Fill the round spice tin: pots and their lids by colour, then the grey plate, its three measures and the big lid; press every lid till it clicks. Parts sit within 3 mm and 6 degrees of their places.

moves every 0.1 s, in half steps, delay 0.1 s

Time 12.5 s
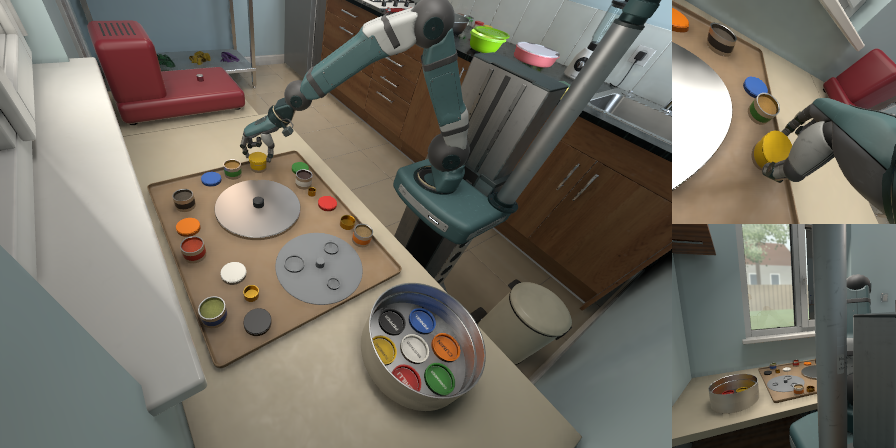C545 R460649458499600499401499512033t515513624i515578625m506545563e559544451

Rt501507499i501493499
R500498500t500499500i500499500
Rt500498500i500502500
R500496500t500496500i500504500
R500482500t500495500i500507500m500499503
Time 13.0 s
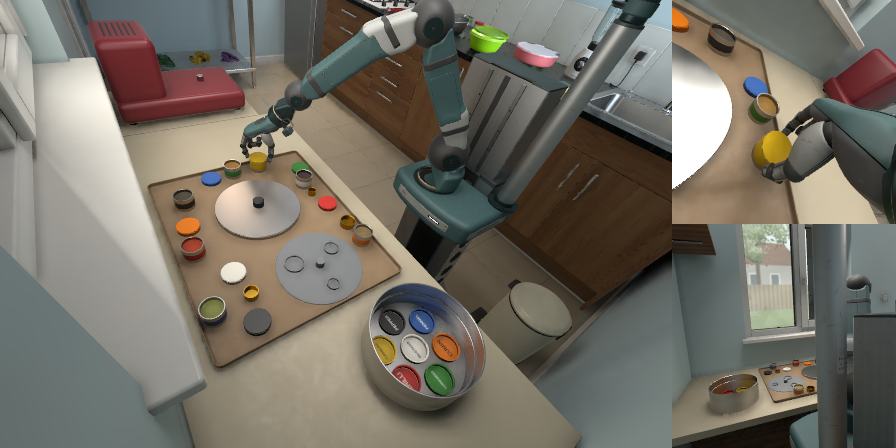C545 R460649458499600499401499512035t515512624i515579625m506545563e559543451

R502468499m500499507
R519466499502496493500t500499500m500498507
R537474497503492486500i500501500m500499507
R545488496504490483500m500500505
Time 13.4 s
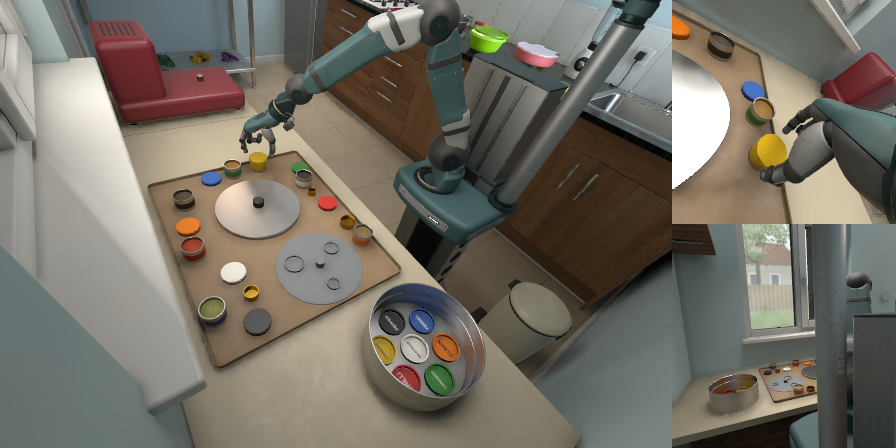C545 R461644457500600499401501511042t515507624i515585625m506543569e563542450

R541502495503492486500
R525516497503494490500m500501502
R508522499500498496500
R500528500
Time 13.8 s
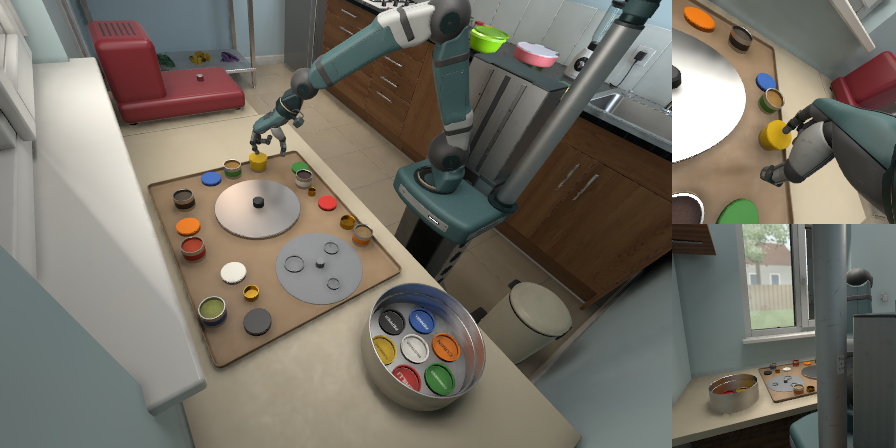C545 R469643457510600502401509506041t515508624i515586625m506543573e567540450

R500530500
R503536501
R503538501
Ri501503501
